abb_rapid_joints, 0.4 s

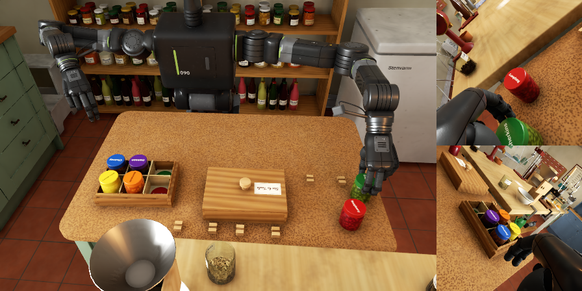R joints 45 97 -17 131 102 -52 7, 400 -281 993, 17 12 -98, 81 55 21, 63, tips 15 8 125, 24 85 126, 7 86 126, -10 40 66, -22 39 60. L joints 104 74 -87 76 86 -62 5, 570 527 924, 0 0 -100, -100 -3 0, 45, tips 15 -15 124, 23 -75 125, 6 -76 125, -9 -41 58, -21 -40 53. Torso joints 190. Base. Camera 1209 225 1590, -75 -10 -66, -11 99 -3
T_ROB_R: MoveAbsJ [45.3,96.7,-17.2,131.2,101.9,-52.0,7.2], vmax, fine, tool0;
T_ROB_R: g_MoveTo 62.6;
T_ROB_R: Set_thumb [15.2,7.8,124.6];
T_ROB_R: Set_index [24.2,85.0,125.5];
T_ROB_R: Set_middle [6.7,85.7,125.8];
T_ROB_R: Set_ring [-9.9,39.9,65.6];
T_ROB_R: Set_little [-21.6,38.9,59.6];
T_ROB_L: MoveAbsJ [104.4,73.7,-86.8,76.4,86.4,-61.7,4.8], vmax, fine, tool0;
T_ROB_L: g_MoveTo 45.4;
T_ROB_L: Set_thumb [15.2,-15.1,124.4];
T_ROB_L: Set_index [23.3,-75.2,125.4];
T_ROB_L: Set_middle [5.9,-75.8,125.2];
T_ROB_L: Set_ring [-9.4,-41.0,57.7];
T_ROB_L: Set_little [-21.3,-40.4,52.5];
Set_torso [189.9];
Set_base [0.0,0.0,0.0];

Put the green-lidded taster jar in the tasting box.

T_ROB_R: MoveAbsJ [45.3,96.8,-17.2,131.2,101.9,-51.9,7.2], vmax, fine, tool0;
T_ROB_R: Set_thumb [15.2,7.9,124.7];
T_ROB_R: Set_index [24.2,85.2,125.5];
T_ROB_R: Set_middle [6.6,86.2,125.8];
T_ROB_R: Set_ring [-9.9,40.0,65.2];
T_ROB_R: Set_little [-20.6,39.1,59.8];
T_ROB_L: MoveAbsJ [109.6,71.5,-83.3,75.2,85.4,-70.3,5.4], vmax, fine, tool0;
T_ROB_L: g_MoveTo 30.9;
T_ROB_L: Set_thumb [17.3,-48.0,116.3];
T_ROB_L: Set_index [21.7,-59.6,122.2];
T_ROB_L: Set_middle [6.2,-59.1,120.2];
T_ROB_L: Set_ring [-10.1,-43.6,55.4];
T_ROB_L: Set_little [-21.3,-41.3,50.7];
